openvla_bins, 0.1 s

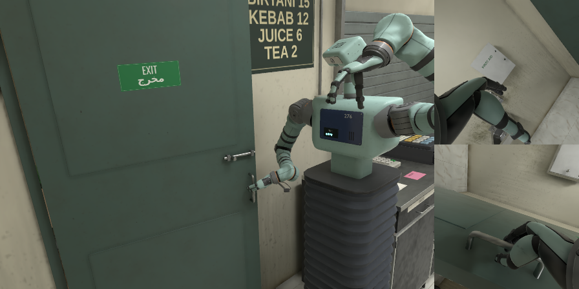R 170 219 1415, -57 36 74, -75 13 -65, 15, tips 13 25 105, 18 53 105, 4 53 105. L 301 -99 668, -14 98 12, 90 8 43, 81, tips 13 10 103, 18 -89 104, 3 -89 105. Camera 1621, -8 -96 -27

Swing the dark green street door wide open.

128 128 128 128 128 128 114 128 129 128 128 128 128 128 128 128 128 128 128 128 128 128 255 128 128 128 128 128 128 128 128 128
